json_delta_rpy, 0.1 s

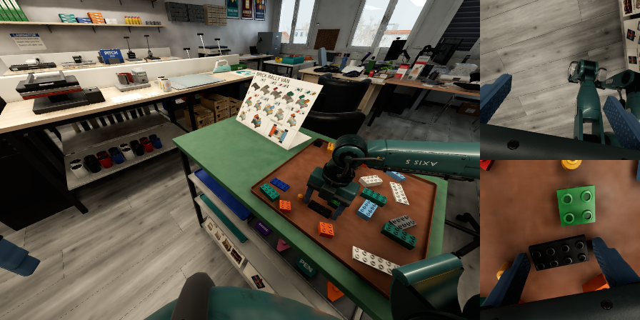R 352 -325 877, -1 0 -100, -82 -58 0, 75. L 271 331 1023, 1 0 -100, 1 -100 0, 110. Base. Head -13 38. Camera 113 -19 1296, 77 -17 -62, -22 -98 0

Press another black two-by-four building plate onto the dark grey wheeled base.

{}
